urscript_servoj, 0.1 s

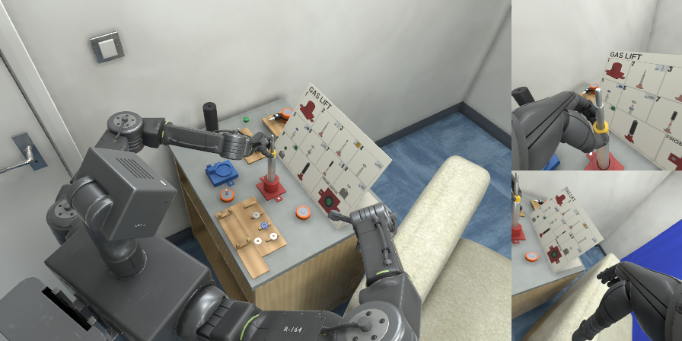R joints -4 133 -1 123 97 -33 46, 466 -326 1046, 0 0 -100, 100 0 0, 81, tips 13 -10 103, 18 89 104, 3 90 105, -11 90 102, -24 88 86. L joints 86 32 -95 96 36 -64 127, 644 61 935, 35 -48 -81, -82 -58 -1, 19, tips 13 -24 104, 20 -56 105, 6 -56 105, -8 -36 47, -18 -35 43. Torso joints 672. Base. Camera -88 -389 1865, 53 37 -77, 56 -83 -1
servoj([-0.0765, 2.3235, -0.0120, 2.1506, 1.6895, -0.5738, 0.8059]) # right
rq_move(0) # right
set_thumb([0.013, -0.010, 0.103]) # right
set_index([0.018, 0.089, 0.104]) # right
set_middle([0.003, 0.090, 0.105]) # right
set_ring([-0.011, 0.090, 0.102]) # right
set_little([-0.024, 0.088, 0.086]) # right
servoj([1.4927, 0.5538, -1.6585, 1.6712, 0.6336, -1.1158, 2.2152]) # left
rq_move(196) # left
set_thumb([0.013, -0.024, 0.104]) # left
set_index([0.020, -0.056, 0.105]) # left
set_middle([0.006, -0.056, 0.105]) # left
set_ring([-0.008, -0.036, 0.047]) # left
set_little([-0.018, -0.035, 0.043]) # left
set_torso([0.672])
set_base([0.000, 0.000, 0.0000])

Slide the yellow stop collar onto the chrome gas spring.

rq_move(240) # left
set_thumb([0.013, -0.025, 0.104]) # left
set_index([0.020, -0.055, 0.105]) # left
set_middle([0.006, -0.055, 0.105]) # left
set_ring([-0.008, -0.035, 0.048]) # left
set_base([0.000, 0.000, -0.0001])
